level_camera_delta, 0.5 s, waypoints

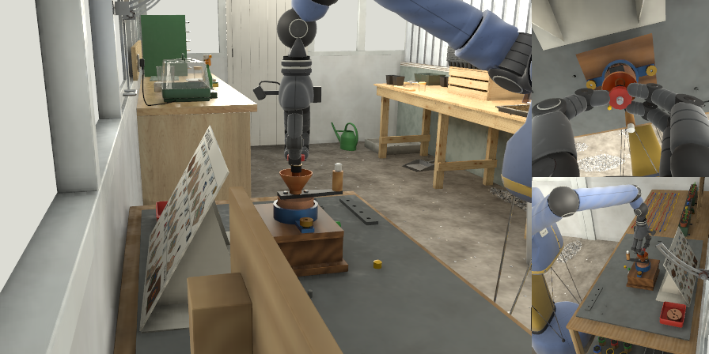R 60 262 1064, 0 100 0, 10 0 100, 23, tips 0 -26 159, 15 19 160, -15 19 160. Base. Camera 487, 0 27 96, 100 1 0

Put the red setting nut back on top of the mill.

R499501500500613500485t500508497i500494498m500492497 B500500500
